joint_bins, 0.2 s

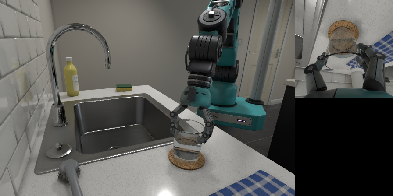R joints 8 33 100 0 27 -90, 583 -75 988, 34 -5 -94, 14 99 0, 71, tips 0 -45 122, 19 38 123, 0 41 123, -19 36 123. Camera 1014 -18 1226, -88 -36 -32, -39 92 2

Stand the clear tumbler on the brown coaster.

128 128 128 128 128 128 139 128 114 128 128 136 129 128 138 129 128 136 130
